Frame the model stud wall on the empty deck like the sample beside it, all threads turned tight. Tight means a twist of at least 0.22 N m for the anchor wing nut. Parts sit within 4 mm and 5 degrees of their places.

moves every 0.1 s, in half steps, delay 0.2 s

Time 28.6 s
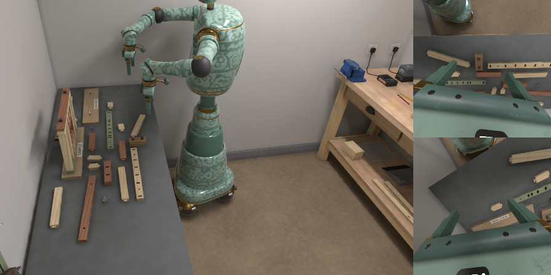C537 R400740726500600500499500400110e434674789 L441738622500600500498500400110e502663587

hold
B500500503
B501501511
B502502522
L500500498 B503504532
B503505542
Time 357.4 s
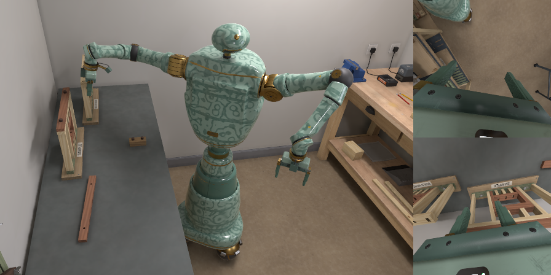C537 R364727627482598494535501406056e413695689 L605760521500600500593500463110e641651553

R530570434506442489500e478494465
R530576438506442491500e475492457
R527584440507444493500e474490451
R525592442507444493500
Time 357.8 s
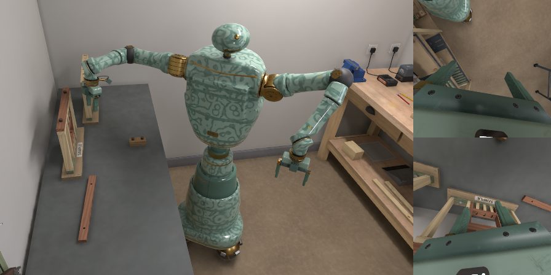C537 R371742612493600493572500430056e408695682 L605760521500600500593500463110e641651553

R524598445507448495500
R524602447507454497500
R521600449506464499500
R521598451504474499500
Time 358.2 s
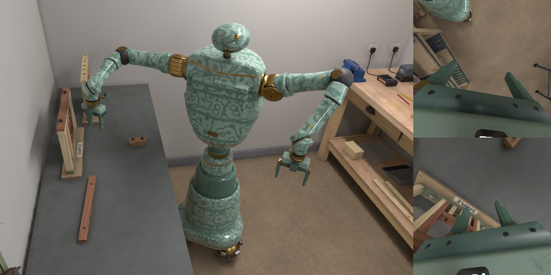C537 R376762599499600498593500464056e402692669 L605760521500600500593500463110e641651553

R517578460500486500500
R511552474e495516458
R504526487e499516484
hold
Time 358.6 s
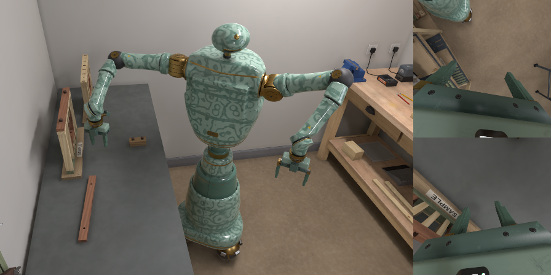C537 R380781590500600501598500480056e398690651 L605760520500600500593500463110e641651553

R500500500
hold
hold
B502501505
B508503516
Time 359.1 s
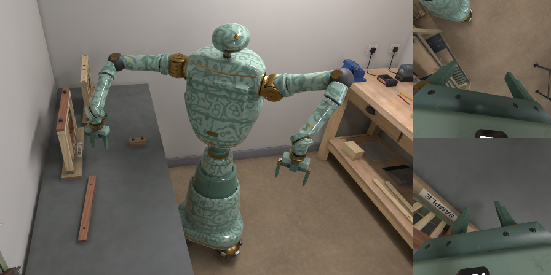C537 R380783589500600500598500480056e397692649 L605760521500600500593500463110e641651553

B514506529
B519509540
B523511548
B526513554
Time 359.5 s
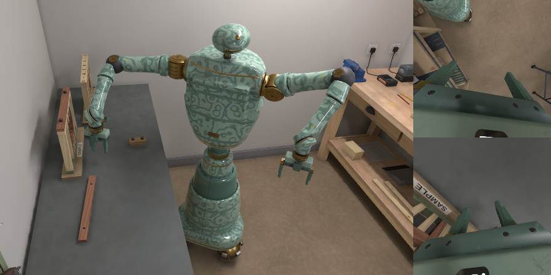C537 R382783579500600500599500484056e397692640 L610759521500600500594500467110e644651555

B527514557
B526513556
B524512552
B521510545
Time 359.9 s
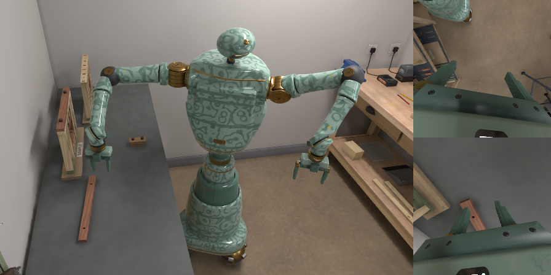C537 R394783543500600500600500500056e398692606 L628760522500600500598500482110e656651561

B517508535
B511505523
B505502510
hold
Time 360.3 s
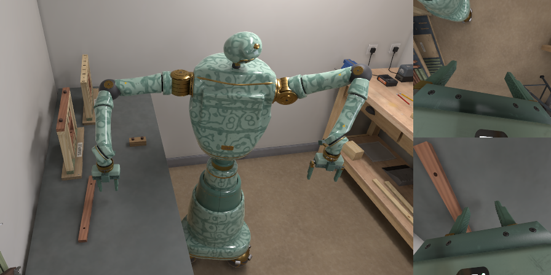C537 R409783514500600500599500514056e404692577 L643760525500600500600500496110e666651568

hold
hold
hold
R485498495
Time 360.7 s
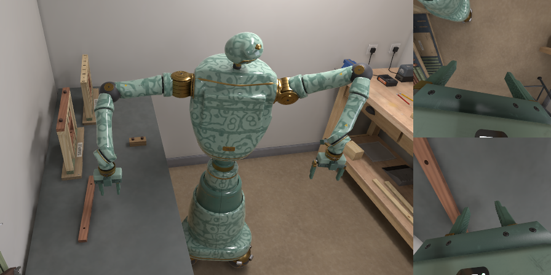C537 R410783511500600500599500515056e405692573 L645759526500600500600500498110e667651569

R463498493
R439500489
R424500484500502500500
R426498482
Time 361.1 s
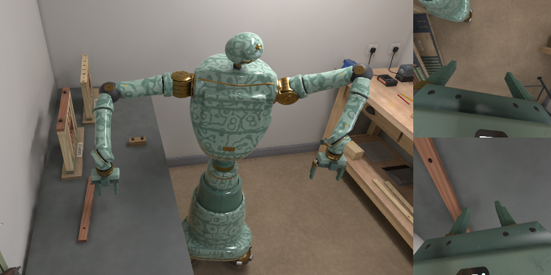C537 R407783510500600500599500515056e405692573 L645760526500600500600500498110e667651569

R438496485
R453496489
R467498494
R480500496
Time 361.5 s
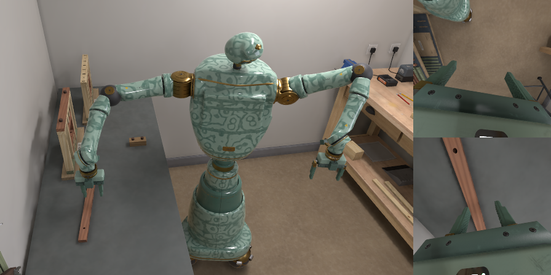C537 R392783506501600500599499514056e407694568 L645760526500600500600500498110e667651569

R490500498
R494500499
hold
hold
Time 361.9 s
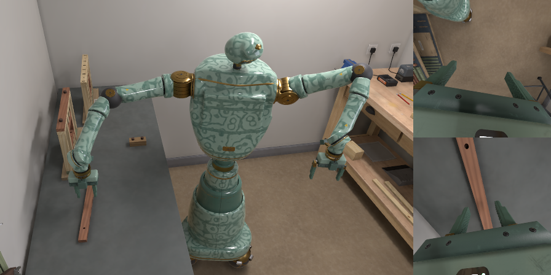C537 R387783505500600500599500514056e408695566 L645760526500600500600500498110e667651569

R500498500
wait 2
R500514502
R500530502
R500546502
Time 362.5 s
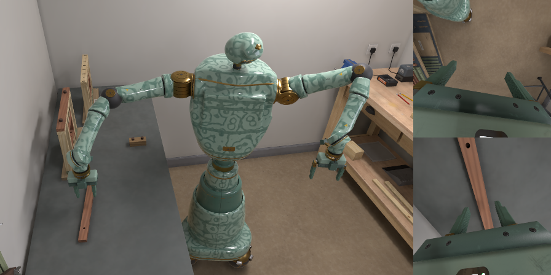C537 R386783505500600500599500514056e408695566 L645760526500600500600500498110e667651569

R500554500
R498546502
R500532500
R500518500
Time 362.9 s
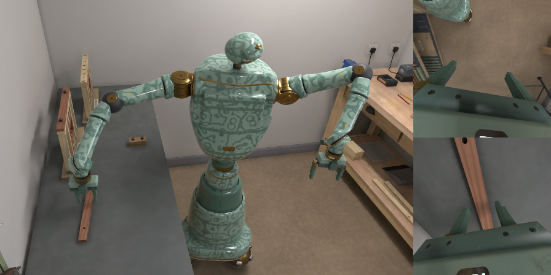C537 R386792505500600500599500515056e410699562 L645760526500600500600500498110e667651569

R500510500
hold
R500500500
R500498500500502500460
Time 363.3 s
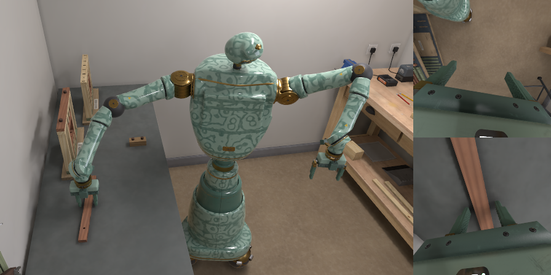C537 R386797505500600500599500514056e411702560 L645760526500600500600500498110e667651569

R500498500500502500460
R500500500500500500460
hold
hold
